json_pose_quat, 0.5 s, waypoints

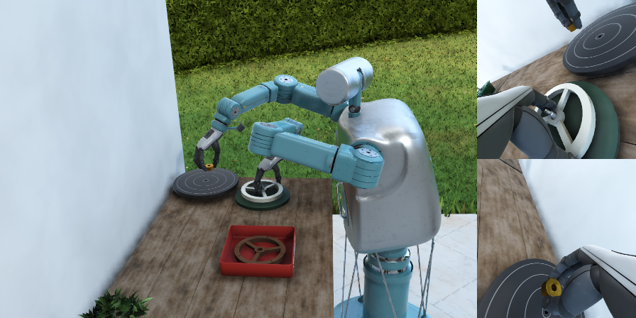R 647 -49 109, 0 0 -100, 77 63 0, 24, tips 15 27 124, 24 67 126, 7 66 125. L 429 -37 39, 0 0 -100, -67 -75 0, 84, tips 15 1 125, 23 -98 127, 6 -96 125. Base. Camera 208 1506 800, 19 -90 -38, -98 -18 -6
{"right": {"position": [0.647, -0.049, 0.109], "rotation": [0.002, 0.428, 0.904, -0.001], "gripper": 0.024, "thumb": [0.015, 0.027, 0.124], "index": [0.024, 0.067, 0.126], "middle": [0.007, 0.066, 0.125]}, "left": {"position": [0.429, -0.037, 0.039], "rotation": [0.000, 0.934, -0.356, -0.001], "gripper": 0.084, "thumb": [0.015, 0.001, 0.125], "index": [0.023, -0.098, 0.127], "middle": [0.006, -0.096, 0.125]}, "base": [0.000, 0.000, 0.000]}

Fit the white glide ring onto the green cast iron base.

{"right": {"position": [0.647, -0.049, 0.110], "rotation": [0.003, 0.428, 0.904, 0.000], "gripper": 0.009, "thumb": [0.016, 0.047, 0.118], "index": [0.022, 0.056, 0.122], "middle": [0.007, 0.059, 0.122]}, "left": {"position": [0.429, -0.037, 0.032], "rotation": [0.000, 0.934, -0.356, 0.000], "gripper": 0.096, "thumb": [0.015, 0.011, 0.123], "index": [0.023, -0.101, 0.126], "middle": [0.006, -0.105, 0.125]}}
